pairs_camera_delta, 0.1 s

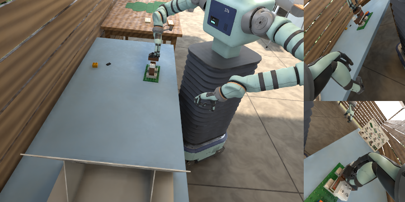R 33 -290 1209, -9 76 65, -9 64 -76, 26, tips 13 20 104, 17 58 105, 3 58 105. L 241 35 943, -9 76 64, 88 36 -31, 26, tips 14 -13 91, 13 -66 91, 5 -36 62. Base. Camera 1448, 9 -76 -65

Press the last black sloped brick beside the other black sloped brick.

R: position x=+0 y=+0 z=+0 grip=-15 thumb thumb_x=+1 thumb_y=+24 thumb_z=-8 index index_x=+0 index_y=-16 index_z=-5 middle middle_x=+0 middle_y=-9 middle_z=-3 | L: position x=+0 y=+0 z=+0 grip=+1 thumb thumb_x=+0 thumb_y=+0 thumb_z=+0 index index_x=+0 index_y=+0 index_z=+0 middle middle_x=+0 middle_y=+0 middle_z=-1 | base forward=+0 left=+0 turn_left=+0.0
